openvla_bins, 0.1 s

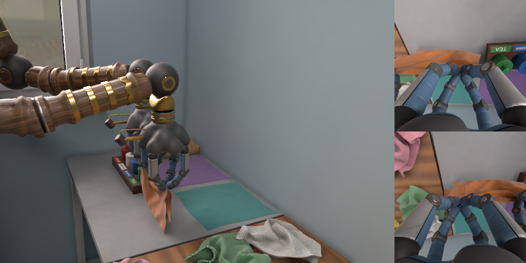R -87 138 915, -1 92 38, 38 -35 86, 8, tips 0 -14 177, 13 -1 176, -1 13 176, -14 0 176. L -150 102 1065, 3 97 25, -93 -6 37, 8, tips 0 15 177, 13 1 177, -1 -13 177, -13 0 177. Base. Camera 1341, 3 -95 -30

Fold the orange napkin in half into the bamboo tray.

129 125 128 128 128 128 7 128 128 128 128 128 128 128 128 128 128 128 128 130 124 127 128 128 128 0 128 128 128 128 128 128 128 128 128 128 128 128 128 128 128
